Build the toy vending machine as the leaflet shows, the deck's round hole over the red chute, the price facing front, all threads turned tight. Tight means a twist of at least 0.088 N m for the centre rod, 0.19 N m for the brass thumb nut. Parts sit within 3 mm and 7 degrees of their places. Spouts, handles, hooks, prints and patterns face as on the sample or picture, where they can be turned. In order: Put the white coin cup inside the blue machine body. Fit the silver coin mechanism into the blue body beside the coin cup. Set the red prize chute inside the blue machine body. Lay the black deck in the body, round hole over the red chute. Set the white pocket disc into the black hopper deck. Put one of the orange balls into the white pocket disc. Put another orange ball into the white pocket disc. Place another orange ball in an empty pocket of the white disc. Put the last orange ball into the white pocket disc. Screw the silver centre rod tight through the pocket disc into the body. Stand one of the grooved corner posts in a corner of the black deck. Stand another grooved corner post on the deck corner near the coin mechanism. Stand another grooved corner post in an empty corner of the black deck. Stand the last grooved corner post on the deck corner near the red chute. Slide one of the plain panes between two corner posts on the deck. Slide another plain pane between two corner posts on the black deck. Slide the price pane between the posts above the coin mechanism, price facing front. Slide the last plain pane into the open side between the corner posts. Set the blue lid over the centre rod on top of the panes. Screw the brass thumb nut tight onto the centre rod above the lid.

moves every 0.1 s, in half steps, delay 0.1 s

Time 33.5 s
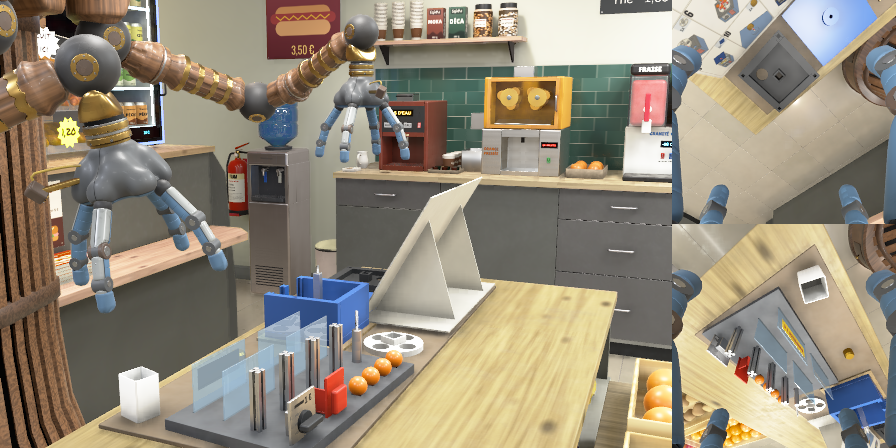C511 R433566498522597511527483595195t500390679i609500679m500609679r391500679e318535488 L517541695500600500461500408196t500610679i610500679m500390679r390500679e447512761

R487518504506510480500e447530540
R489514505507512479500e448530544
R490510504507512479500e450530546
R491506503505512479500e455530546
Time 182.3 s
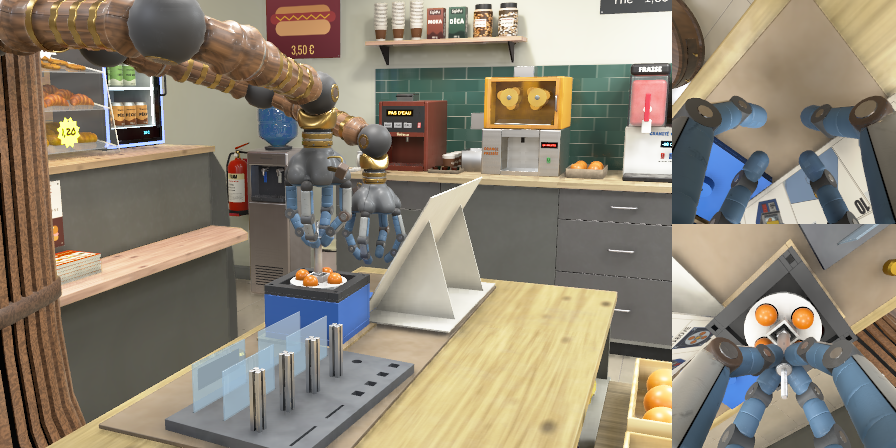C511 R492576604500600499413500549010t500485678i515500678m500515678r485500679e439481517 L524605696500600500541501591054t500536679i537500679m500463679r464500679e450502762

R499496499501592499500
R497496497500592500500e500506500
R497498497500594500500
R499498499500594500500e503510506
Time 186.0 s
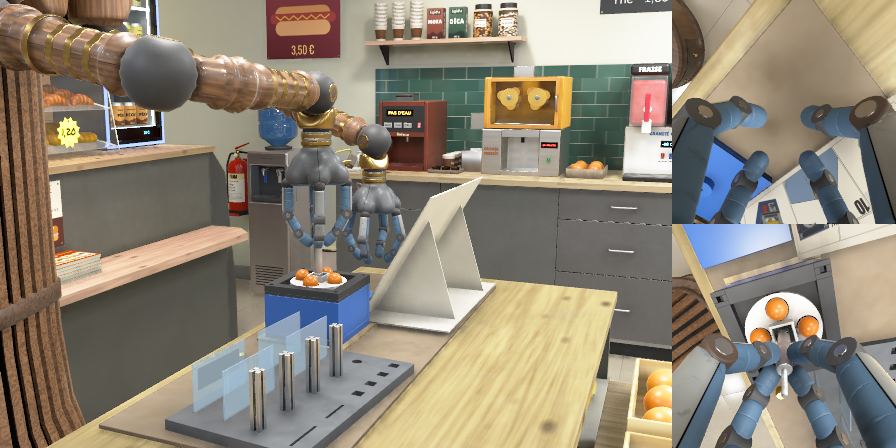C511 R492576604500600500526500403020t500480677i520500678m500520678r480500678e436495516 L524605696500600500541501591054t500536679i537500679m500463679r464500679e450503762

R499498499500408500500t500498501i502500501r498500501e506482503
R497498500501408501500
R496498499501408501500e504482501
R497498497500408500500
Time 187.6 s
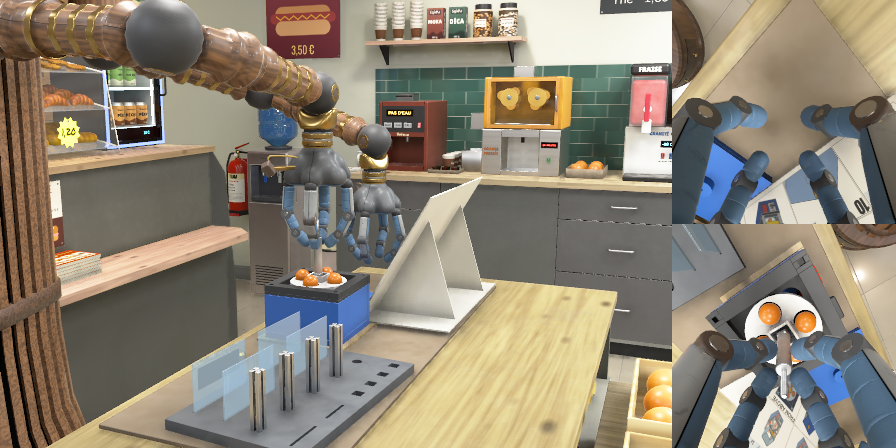C511 R492576604499600500503500600026t500477679i523500679m500523679r477500679e439483517 L524605696500600500541500591054t500536679i537500679m500463679r464500679e450503762

R496498499500408500500
R497498497501408499500e503492503
R497500497501408499500
R499498499500408500500e506496509
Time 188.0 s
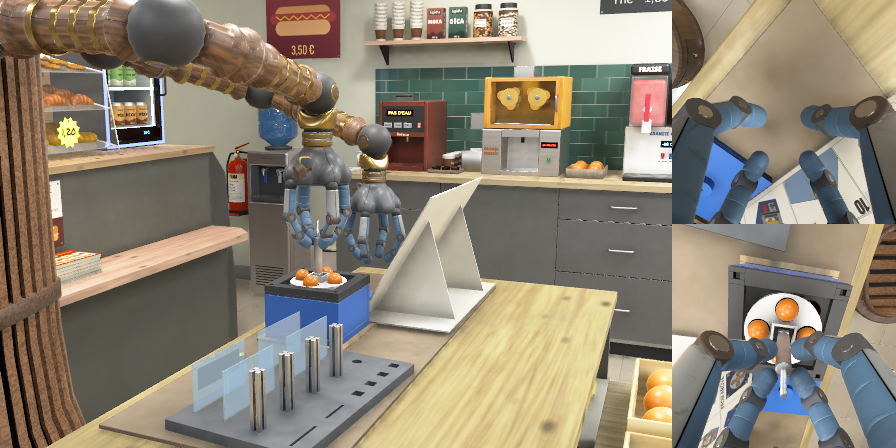C511 R492576604500600500437500577026t500477679i523500679m500523679r477500679e439481517 L524605696500600500541501591054t500536679i537500679m500463679r464500679e450503762

R497498500500408500500
R496498499500408500500e504496507
R497498497500408500500
R499498499501408499500e503492503
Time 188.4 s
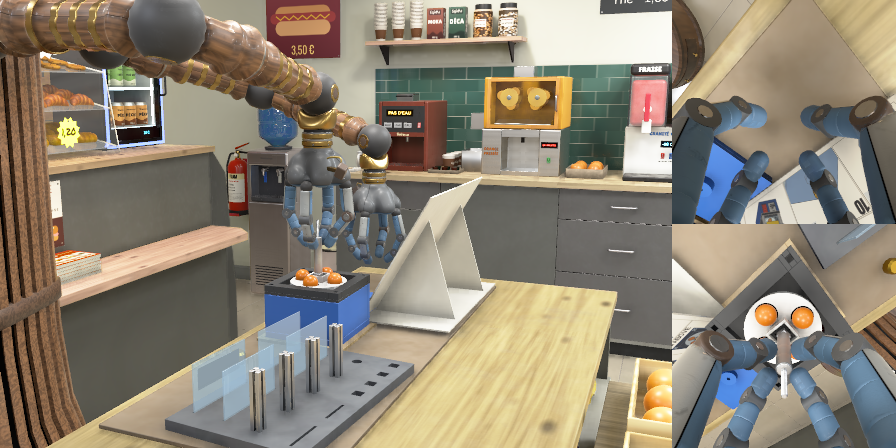C511 R492575604499600499401499517026t500477679i523500679m500523679r477500679e440479517 L525605696500600500541501591054t500536679i537500679m500463679r464500679e450502762

R496500499501408499500
R497496497500406500500e501494501
R499496499500412500500
R497500500500428500500
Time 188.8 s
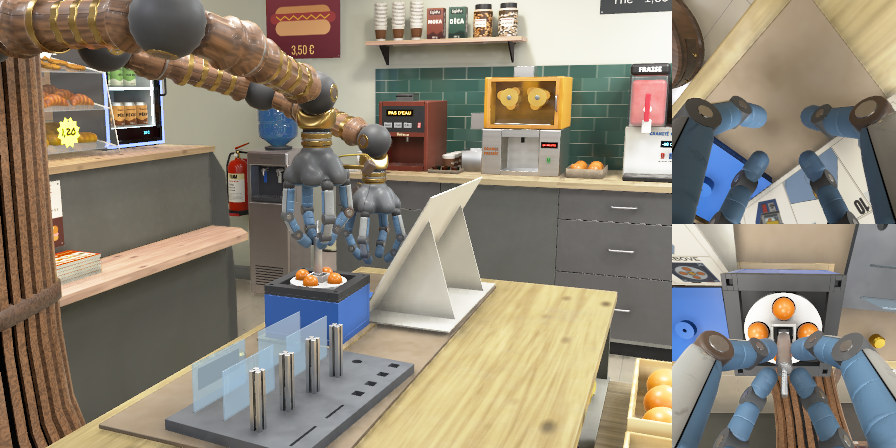C511 R492575604500600500415500448026t500477679i523500679m500523679r477500679e440477518 L525605696500600500541500591054t500536679i537500679m500463679r464500679e450503763

R496500499500446500500e501500504
R497498497500472500500
hold
R496502499
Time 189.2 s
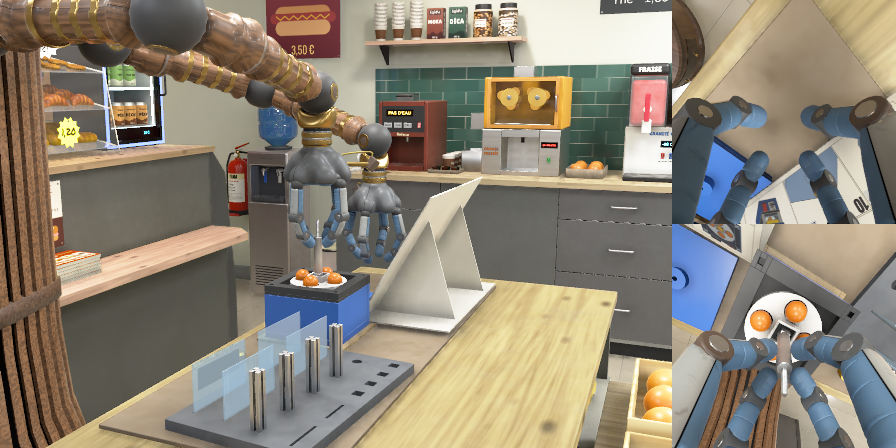C511 R492576604500600499436499423026t500477679i523500679m500523679r477500679e440477518 L524605696499600500541501591054t500536679i537500679m500463679r464500679e450502762

hold
Rt500503500i496500500m500496500r504500500
R497498497501504499500t500509500i491500500m500495500r509500500
R497498497501506499500t500510500i495500500m500495500r505500500
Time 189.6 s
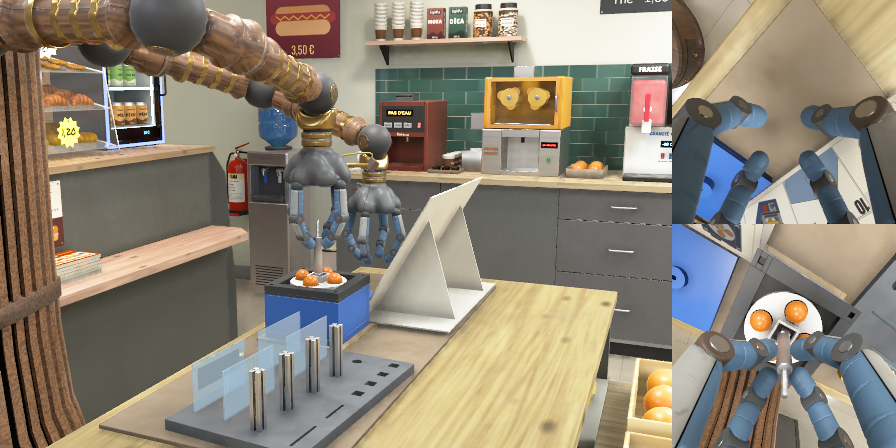C511 R492576604500600500435500424021t500480679i520500679m500520679r480500679e440477517 L524605696500600500541501591054t500536679i537500679m500463679r464500679e450502762

R497498497500508500500t500505500i494500500m500494500r506500500
R497498500500512500500t500500499i495500500m500494500r505500500
R496498499500528500500t500506497i492500496m500493496r508500496
R497500497500548500500t500515492i481500488m500483488r518500488
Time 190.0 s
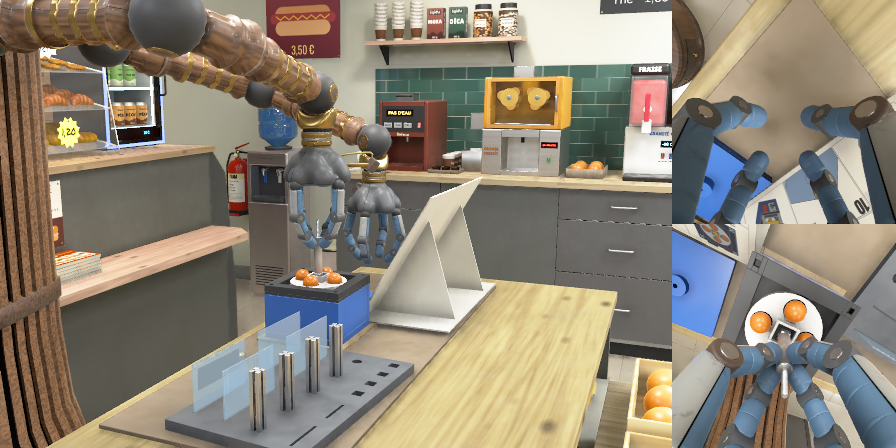C511 R492575604500600500426500433013t500483679i516500680m500516680r484500680e439478517 L524605696500600500541501591054t500536679i537500679m500463679r464500679e450502762

R499500499500570500500t500521488i472500480m500474481r527500480e504508507
R497498497500584500500t500519489i475500483m500476484r525499483
R496496499500590500500i475500483e503510506
R496496499500592500500t500518489i474500482m500475483r526498483
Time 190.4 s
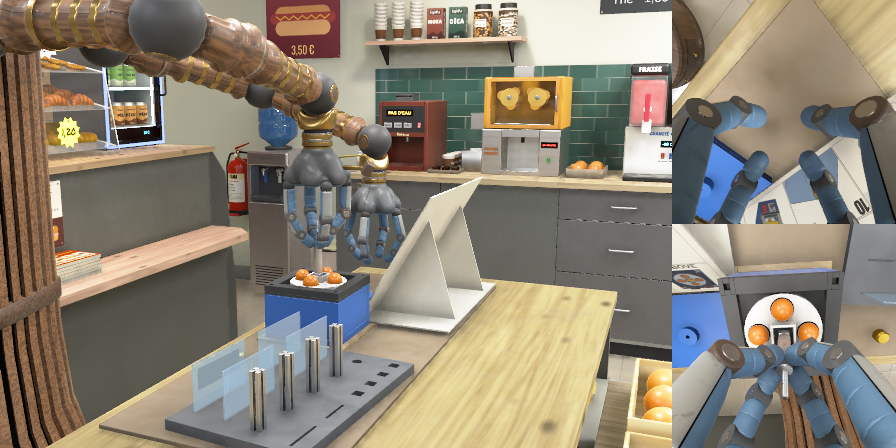C511 R492576604500600500401500487010t500486678i515500679m500516678r485501678e439479517 L525605696500600500541501591054t500536679i537500679m500463679r464500679e450502762

R496496499500592500500e503510506
R496496499500590500500
R496496499500590500500e503512506
R496496499500592500500
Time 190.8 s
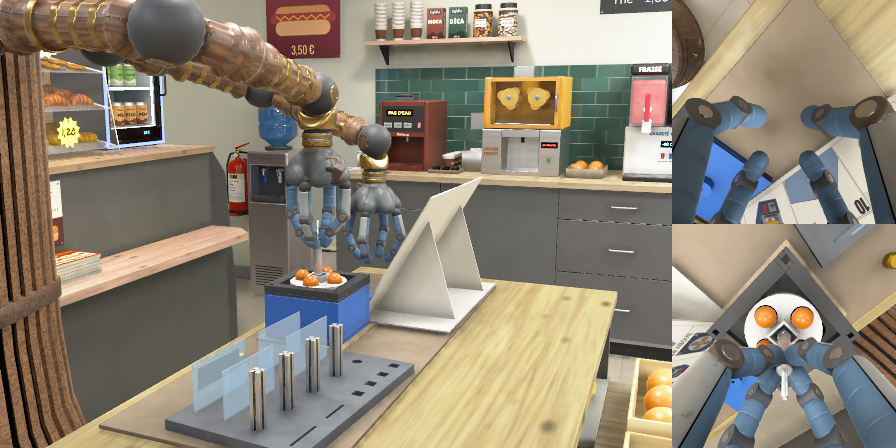C511 R492576604500600500416500555010t500486678i515500679m500516678r485500678e439481517 L525605696500600500541501591054t500536679i537500679m500463679r464500679e450502762

R497496500500592500500e503512506
R497496500500590500500
R497496500500590500500e501512504
R497496500500592500500
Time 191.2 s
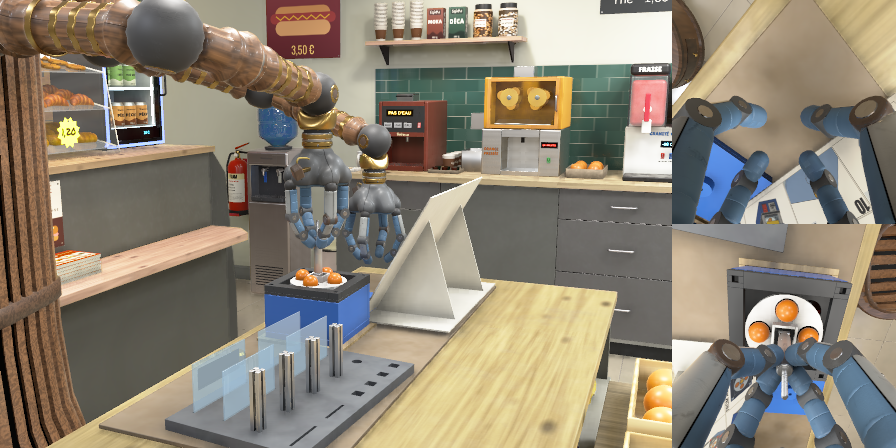C511 R492576604499600500472500596010t500486678i515500679m500516678r485500678e439484517 L524605696500600500541500591054t500536679i537500679m500463679r464500679e450502762

R497496500500592500500e501512504
R497496500501590499500
R497496500501590499500e500514503
R497498500500592500500
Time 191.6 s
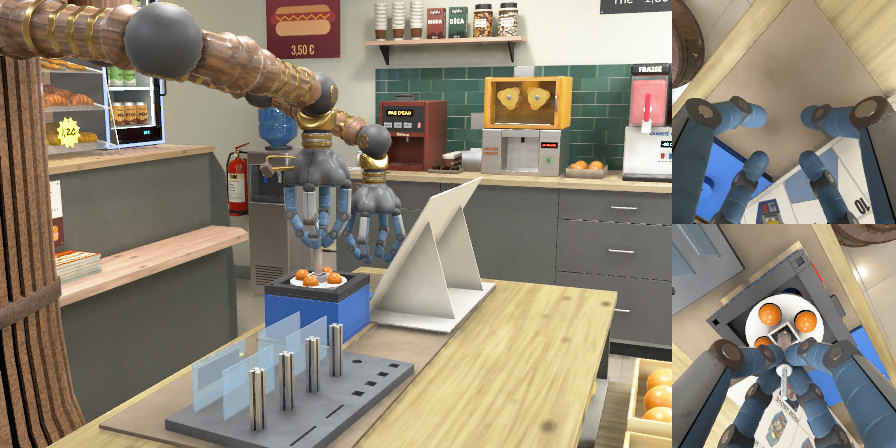C511 R492576604500600500541500591010t500486678i515500679m500516678r485500678e438486516 L524605696500600500541500591054t500536679i537500679m500463679r464500679e450502762

R497498500500588500500e500514503
R499496499501578499500
R499496499501572499500e500512503
R499496499500570500500i473500481m499475483r526497482
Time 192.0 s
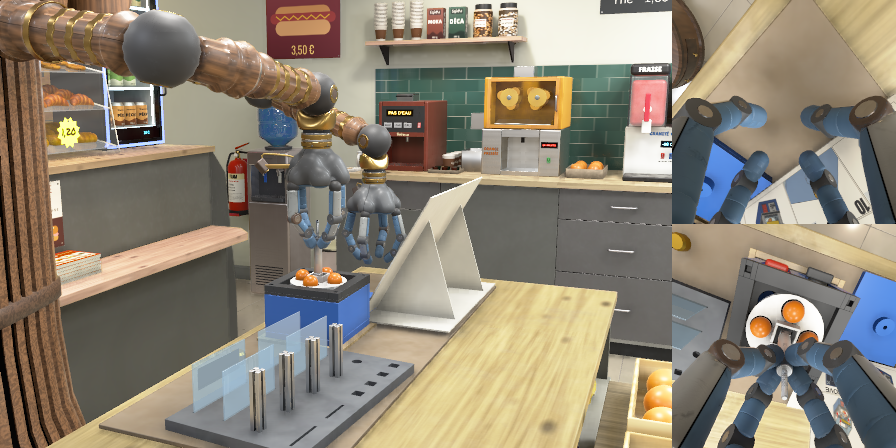C511 R492576604500600500586500550010t500486678i515500679m500516678r485500678e437489516 L524605696500600500541500591054t500536679i537500679m500463679r464500679e450502762

R499496499500568500500
R499496499501568499500e500512503
R499496499501568499500
R499496499500568500500
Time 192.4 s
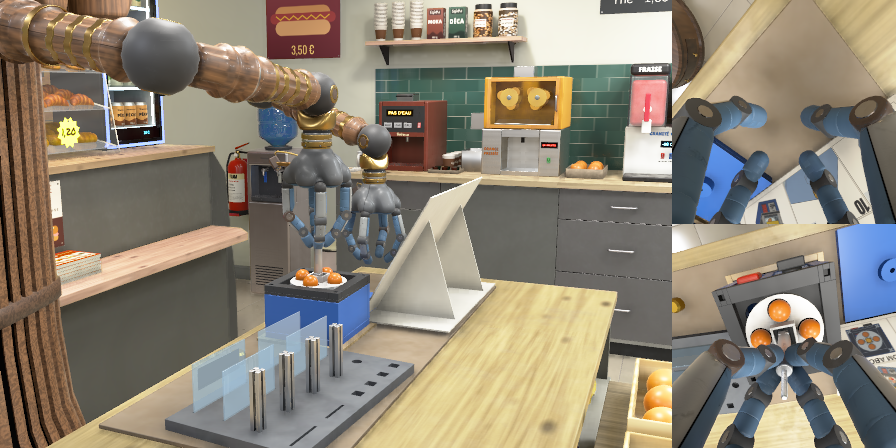C511 R492576604500600500600500500010t500486678i515500678m500516678r485500678e437492516 L524605696500600500541501591054t500536679i537500679m500463679r464500679e450502762

R499496499500568500500e500510503
R499496499499568499500
R499496499499568499500
R499496499501568499500e497518503
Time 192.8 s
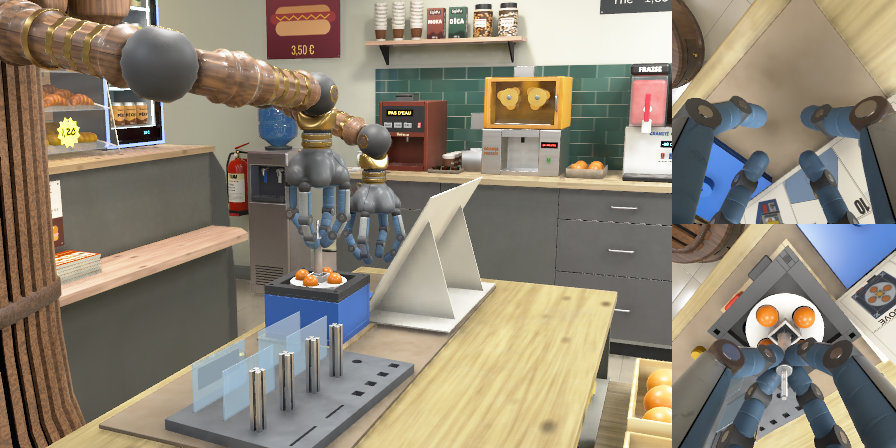C511 R492576604500600500586500449010t500486678i515500678m500516678r485500678e436495516 L524605696500600500541501591054t500536679i537500679m500463679r464500679e450502762

R497496497501570499500
R497496497500570500500e499516504
R497496497500568500500
R497496497499568499500e500514506
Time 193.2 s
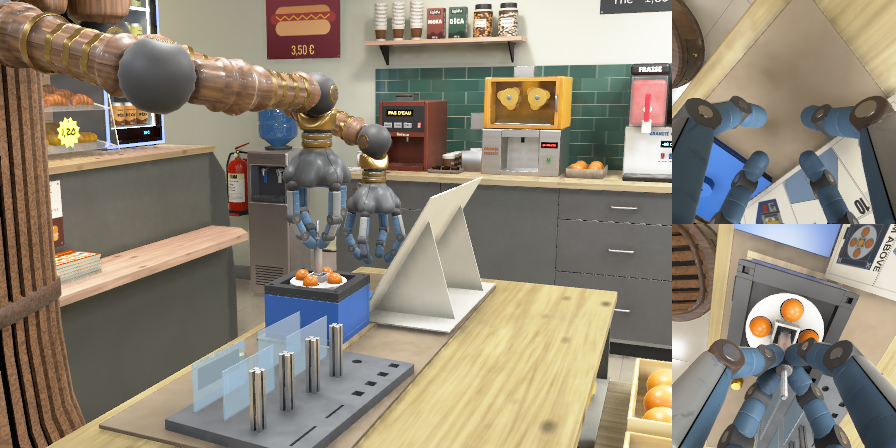C511 R492576604500600501548501412010t500486678i515500678m500516678r485500678e435499516 L525605696500600500541501591054t500536679i537500679m500463679r464500679e450502762

R497496497499568499500
R497496497500568500500e500514506
R497496497500564500500
R497496497499552499500
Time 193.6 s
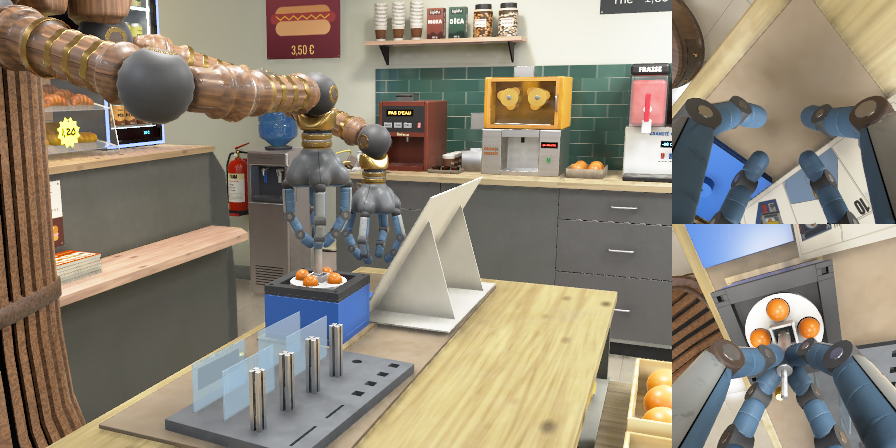C511 R492576604500600500498500400010t500486679i515500678m500516678r485500678e434502516 L524605696500600500541501591054t500536679i537500679m500463679r464500679e450502762

R497496497499536499500
R497496497500516500500
R497496497500504500500
hold
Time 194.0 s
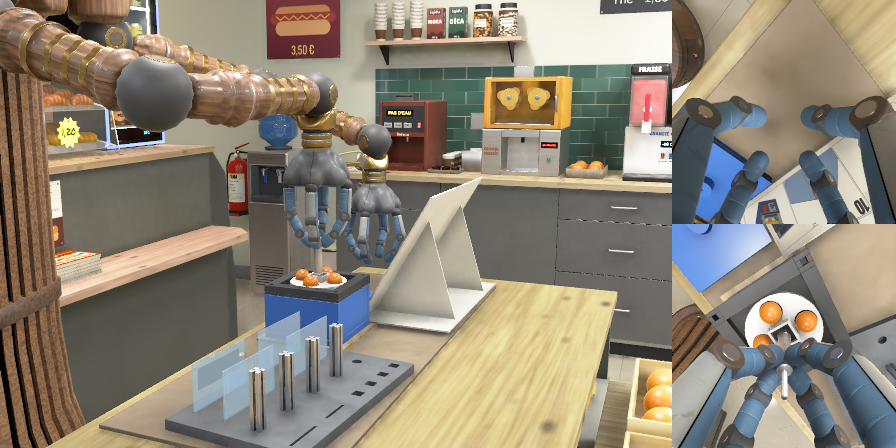C511 R492576604500600500482500402010t500486679i515500678m500516678r485500678e434504516 L524605696500600500541501591054t500536679i537500679m500463679r464500679e450502762

hold
R497496497500502500500t500512493i483499489m500484491r517498490
Rt500502499i497500499m500497499r503500499e506494506
R497496497500498500500t500499500i501500500m500501500r499500500
R496496499499492499500t500499500i501500500m500501500r499500500
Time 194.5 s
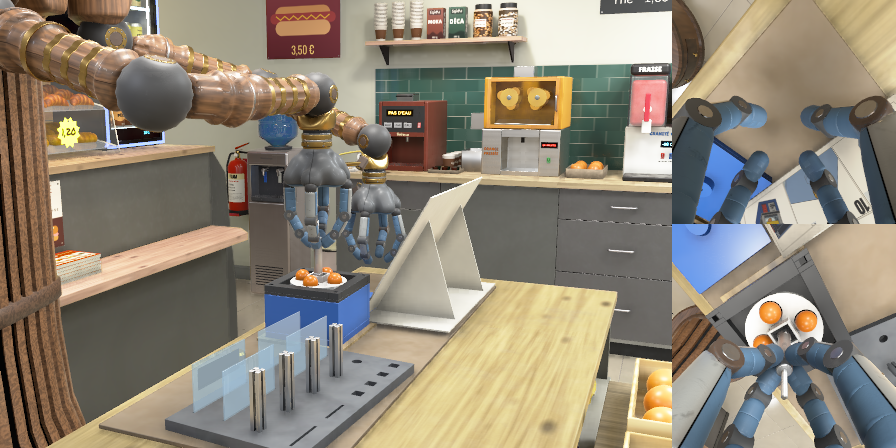C511 R492576604500600500481500402012t500485679i516500679m500516679r484500679e434503516 L524605696500600500541501591054t500536679i537500679m500463679r464500679e450502762

R496498499500472500500t500499499i501500499m500502499r498500499
R497498497500450500500t500498499i502500499m500502499r498500499e507488504
R497498497500430500500t500494499i506500499m500506499r494500499
R496498499500414500500t500493500m500505501r495500500e507478502
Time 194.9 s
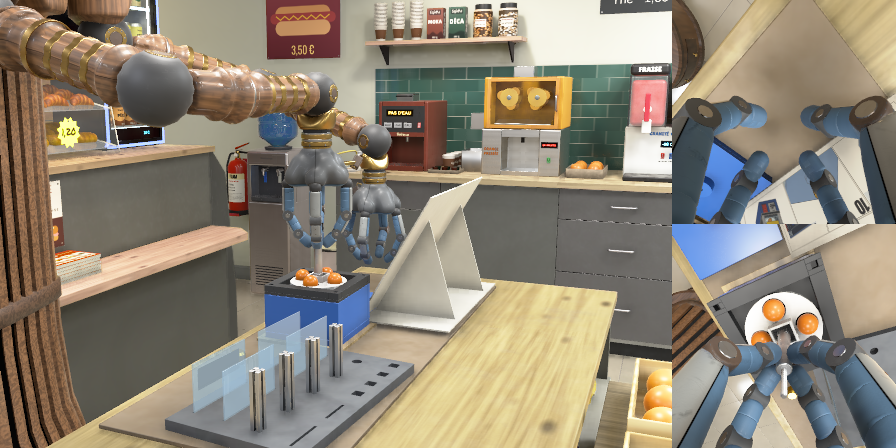C511 R492576604500600500509500400017t500482679i518500678m500519678r481500678e435501516 L525605696500600500541501591054t500536679i537500679m500463679r464500679e450502762

R496498499500408500500t500495500m500503501
R497498500500408500500t500499501i502500501e507478502
R497500500501408501500
R499498499501408501500t500501500e506478500
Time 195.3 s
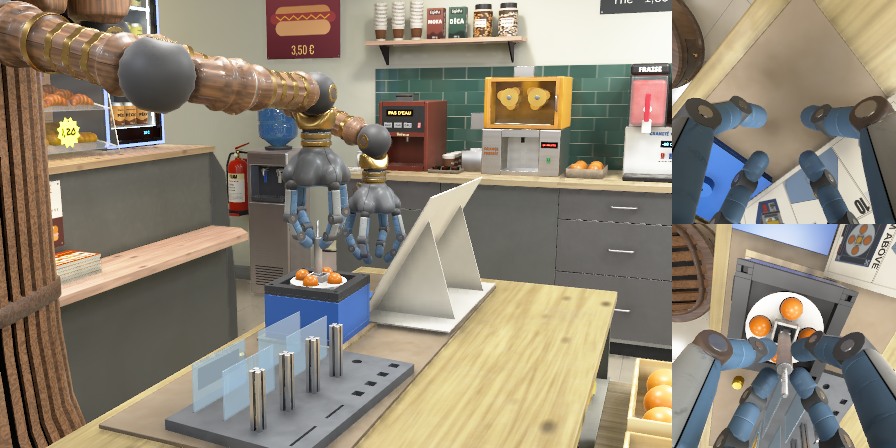C511 R492576604500600500571500430026t500477679i523500679m500523679r477500678e436496516 L524605696500600500541501591054t500536679i537500679m500463679r464500679e450502762

R499498499500408500500
R499498499501408499500
R496498499500408500500e504484501
R496498496500408500500
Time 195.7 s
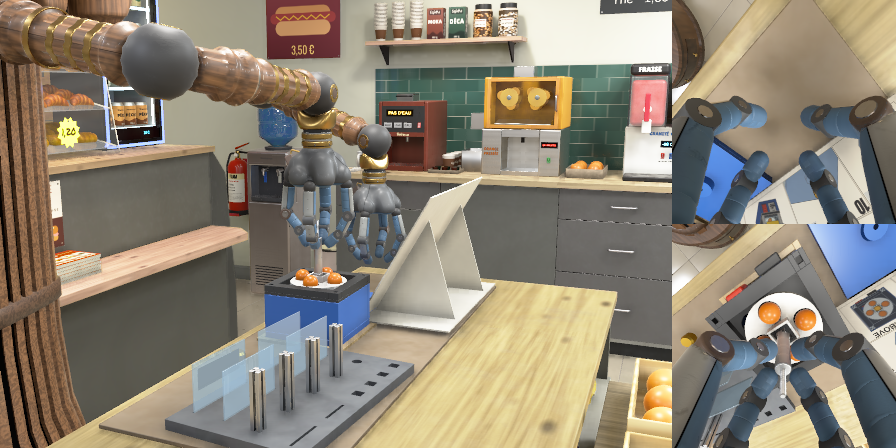C511 R492576604500600501600500494025t500477679i523500679m500522679r477500678e437491516 L524605696500600500541501591054t500536679i537500679m500463679r464500679e450502762

R499498499500410500500e507486507
R499500499500410500500
R497498500500408500500e507486507
R496498499500408500500
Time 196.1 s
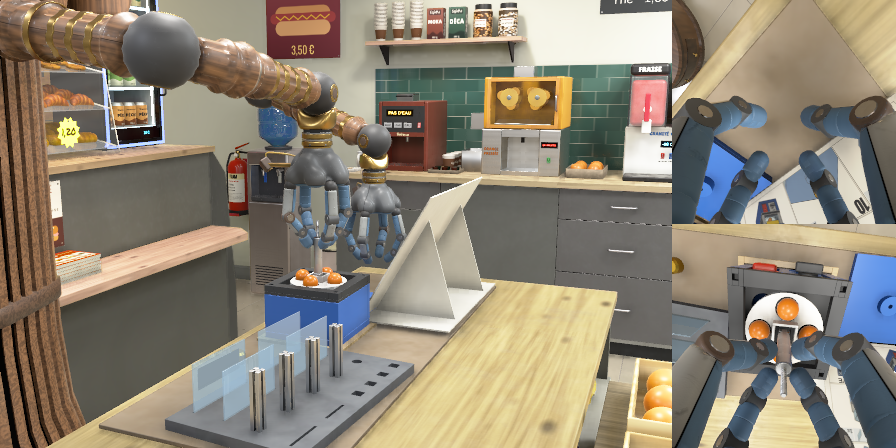C511 R492576604500600500580500560025t500477679i523500679m500522679r477500678e438488516 L524605696500600500541501591054t500536679i537500679m500463679r464500679e450502762

R497498497500408500500e507486507
R497498497500408500500
R497498497500408500500e504490504
R496498499500408500500
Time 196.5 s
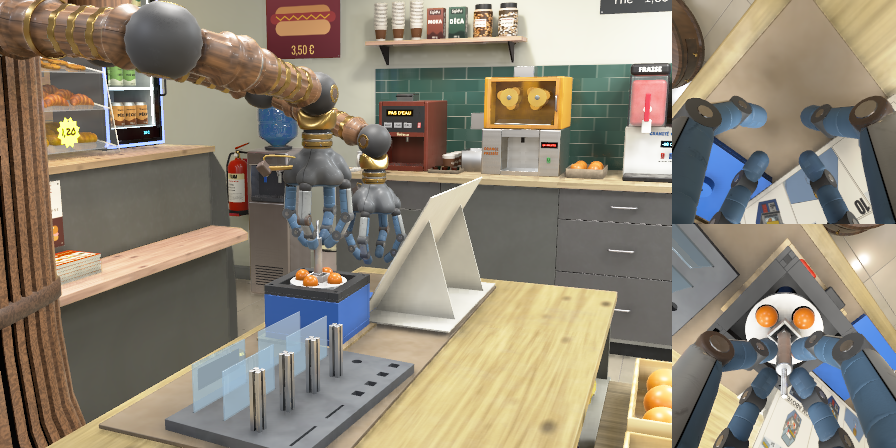C511 R492576604500600500521500598025t500477679i523500679m500522679r477500678e438485516 L524605696500600500541500591054t500536679i537500679m500463679r464500679e450502762

R499498499500408500500e504488504
R499498499500408500500
R499498499500410500500
R496498499500410500500e503490503
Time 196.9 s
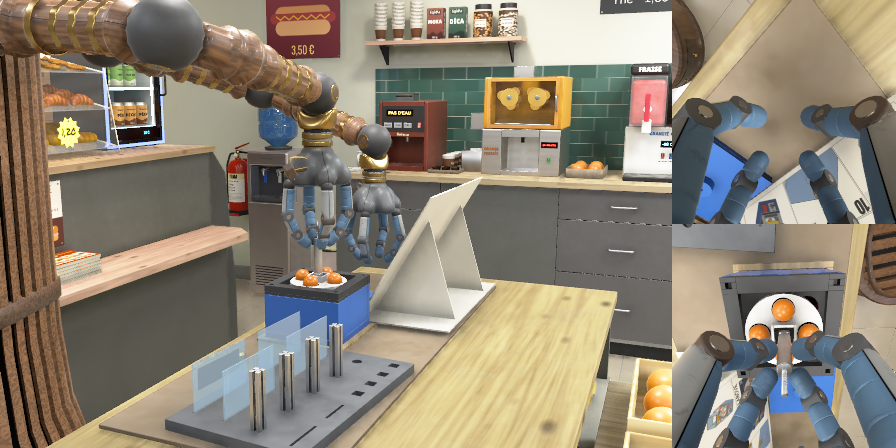C511 R492576604499600500452500588025t500477679i523500679m500522679r477500678e439483517 L524605696500600500541501591054t500536679i537500679m500463679r464500679e450502762

R496498499500408500500
R497498497500408500500e503492503
R499500499501408499500
R497498500501408499500e504496507
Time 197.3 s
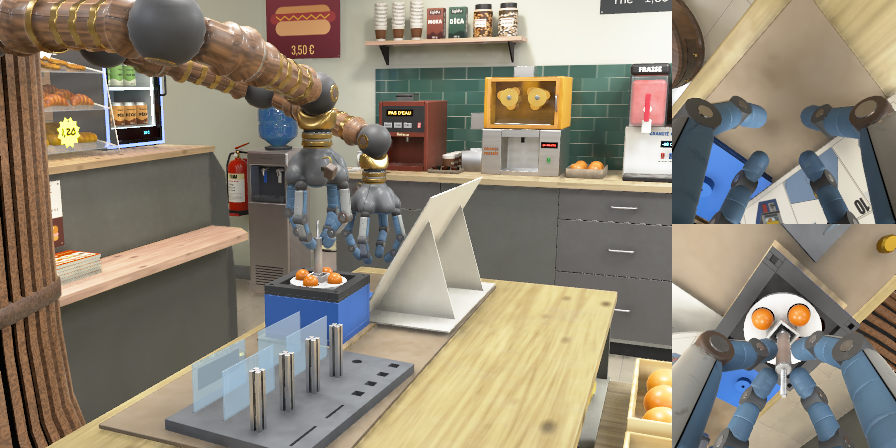C511 R492576604500600499406500535025t500477679i523500679m500522679r477500678e439480517 L524605696500600500541500591054t500536679i537500679m500463679r464500679e450502762

R496498499500408500500
R497498497500408500500e506496509
R496500499500408500500
R499498499500412500500e503492503
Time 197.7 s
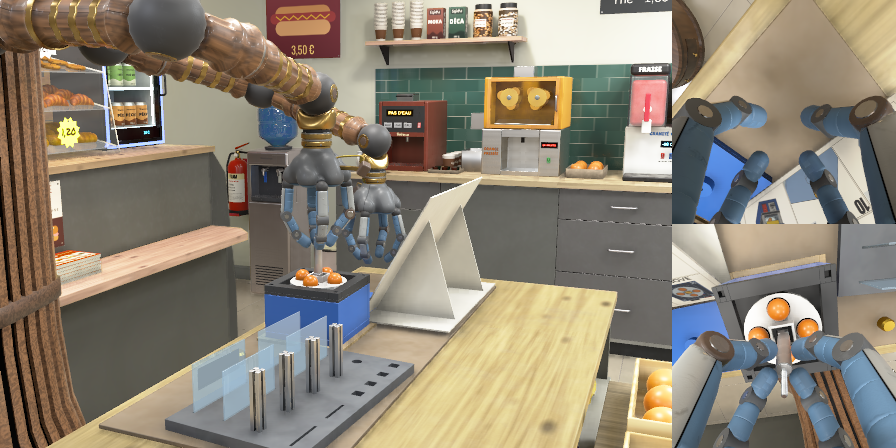C511 R492576604500600499406500465025t500477679i523500679m500522679r477500678e440478517 L524605696500600500541501591054t500536679i537500679m500463679r464500679e450502762

R497498497500428500500
R497496497500448500500
R497496500500472500500
R496500499
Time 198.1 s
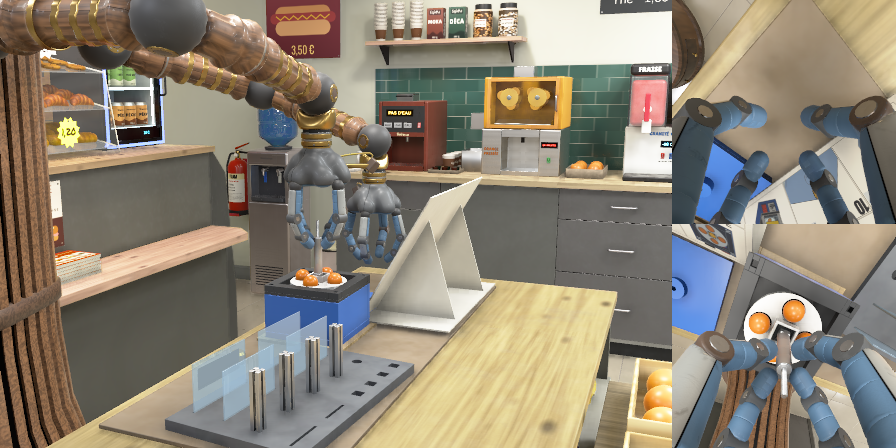C511 R492576604500600499434499425025t500477679i523500679m500522679r477500678e440477518 L525605696500600500541500591054t500536679i537500679m500463679r464500679e450503762

hold
hold
R499498499501504499500t500503500i496500500m500497500r502500500
R499498499501506499500t500509500i491500500m500492500r508500500
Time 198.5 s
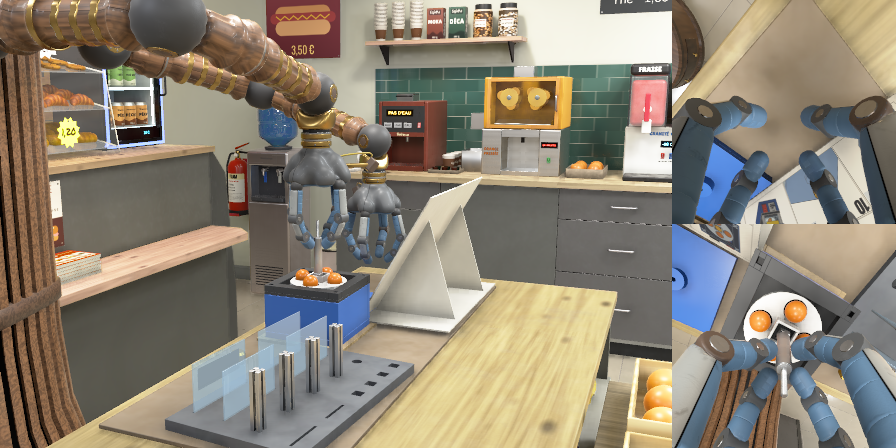C511 R492576604500600499434500424025t500477679i523500679m500522679r477500678e440477517 L524605696500600500541500591054t500536679i537500679m500463679r464500679e450503762

R496498499500508500500t500502499i496500498m500497499r503500499
R496498499500512500500t500511494i483500490m500484491r517500491
R499500499500526500500t500501500i496500500m500497500r503500500
R499498499500544500500t500499500i500499500m501500500r499500500
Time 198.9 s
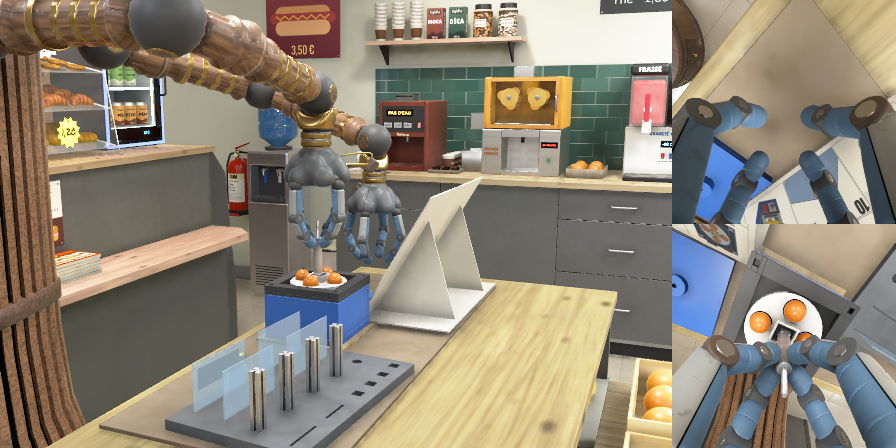C511 R492576604500600500428500431012t500484677i516500677m500516677r484500676e440478517 L524605696500600500541501591054t500536679i537500679m500463679r464500679e450503762

R497498497500558500500t500508495i486500492m500486492r513500493e503506506
R497502497500566500500t500519487i471500479m500471479r528500480
R499500499500568500500t500524484i465501473m499466474r534500475e501504501
R497498500500570500500t500522485i467501474
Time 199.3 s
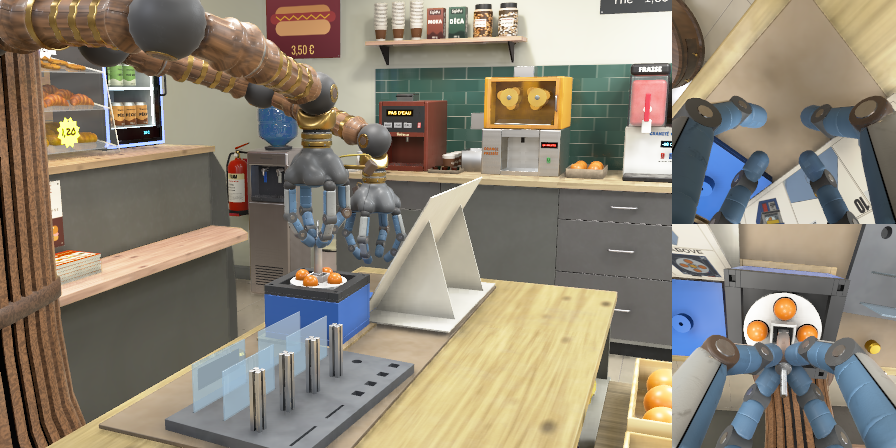C511 R492576604500600500405500470010t500485676i515500677m500515676r485500676e440479517 L524605696500600500541501591054t500536679i537500679m500463679r464500679e450503762

R497496500500570500500i467501475r532499476
R499496499500568500500e501510504
R499496499500568500500
R497498500499568499500e503508506
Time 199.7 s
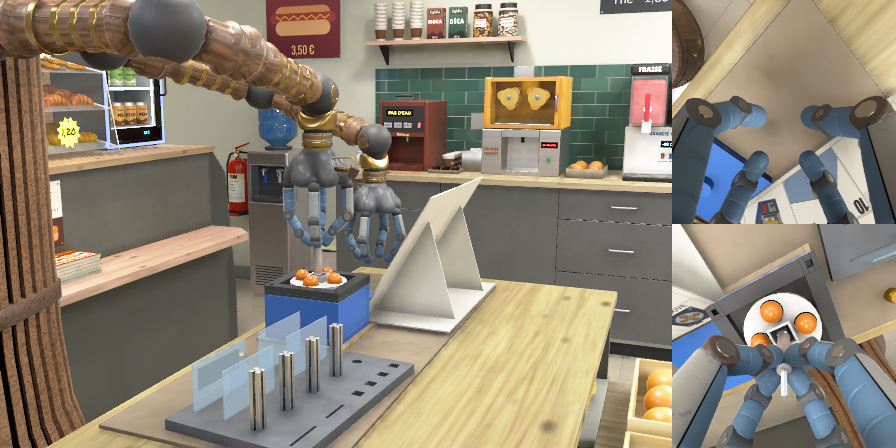C511 R492576604499600500403499522010t500485676i514500677m500515676r485500676e439481517 L525605696500600500541501591054t500536679i537500679m500463679r464500679e450502762

R497496500499568499500
R499496499500568500500e500506500
R499496499501570499500
R499496499500570500500e500506500
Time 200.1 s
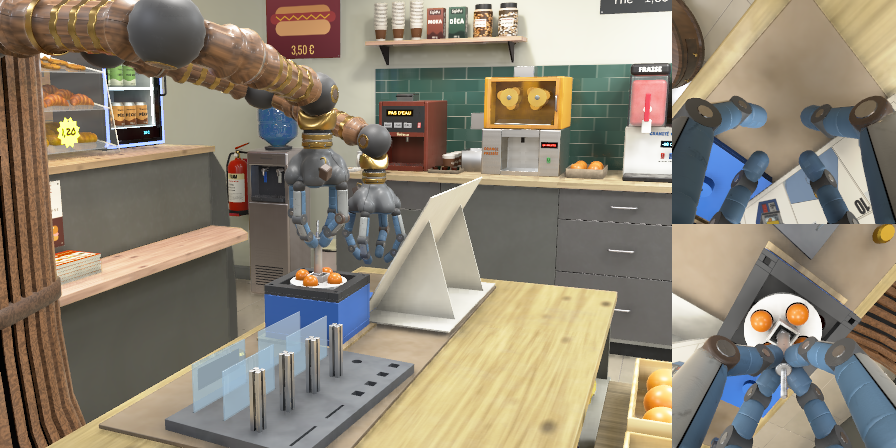C511 R492576604499600500427500569010t500485676i514500677m500515676r485500676e439482517 L524605696500600500541500591054t500536679i537500679m500463679r464500679e450503762

R499496499500568500500
R499496499500568500500
R499496499500568500500e501510504
R497496497500570500500
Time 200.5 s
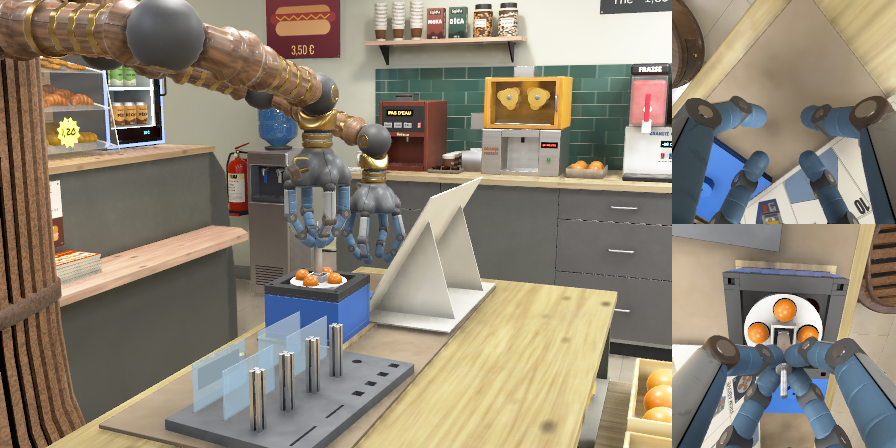C511 R492576604499600500473500596010t500485676i514500677m500515676r485500676e439484517 L524605696500600500541500591054t500536679i537500679m500463679r464500679e450503762

R497496497500570500500e501510504
R499496499500568500500
R499496499500568500500e503510506
R497496497500568500500
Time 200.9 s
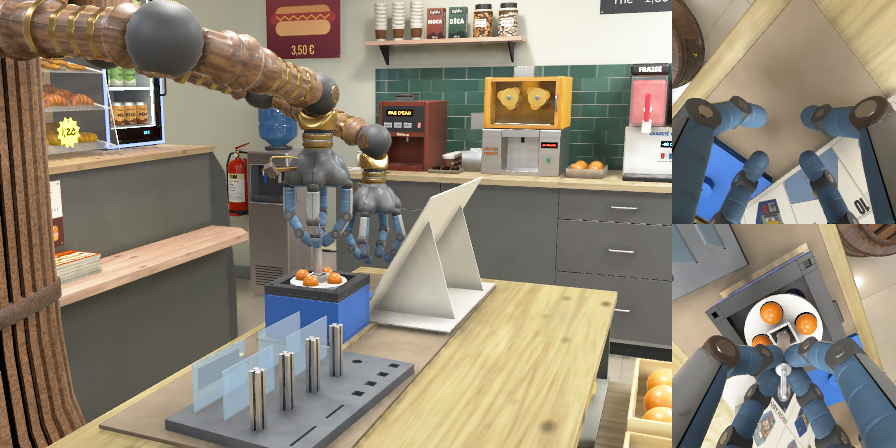C511 R492576604499600500526500597010t500485676i514500677m500514676r485500676e438486516 L524605696500600500541501591054t500536679i537500679m500463679r464500679e450503762

R497496497499568499500e501510504
R497496497499570499500e501508504
R497496497500570500500
R497496497500568500500t500521486i467502475m499468476r532498476e501512504
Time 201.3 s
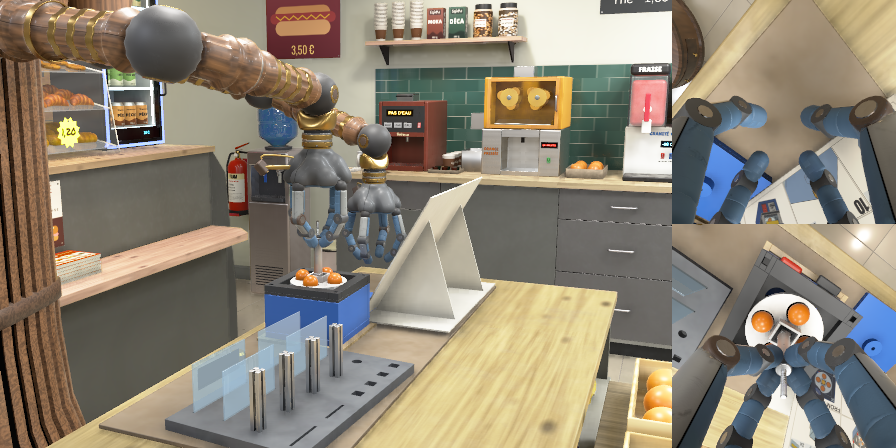C511 R492576604499600500571500570010t500485676i514500677m500514676r485500676e438488516 L525605696500600500541501591054t500536679i537500679m500463679r464500679e450502762

R499496499500568500500
R497496500500568500500e501510504
R497496497501568499500
R497496497500568500500e500512503
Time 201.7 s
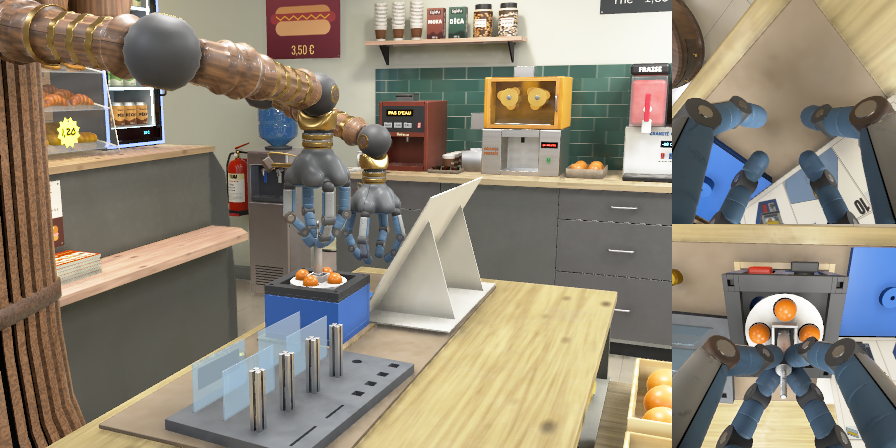C511 R492576604499600500597500524010t500485676i514500677m500514676r485500676e437490516 L525605696500600500541500591054t500536679i537500679m500463679r464500679e450503762

R496496499500570500500
R496496499500570500500e500510503
R497496497500568500500
R496496499500568500500
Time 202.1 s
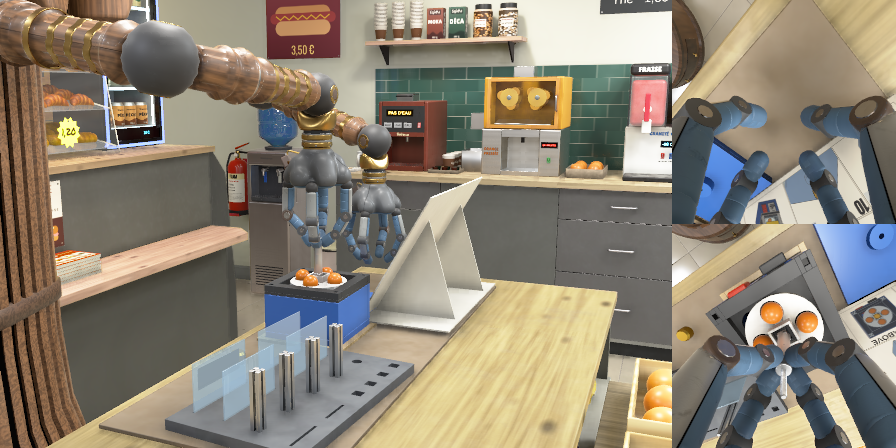C511 R492576604500600500596501471010t500485676i514500677m500514676r485500676e437493516 L525605696500600500541501591054t500536679i537500679m500463679r464500679e450503762

R496496499500568500500e500512503
R496496499500568500500
R496496499500568500500
R496496499500568500500e501514507
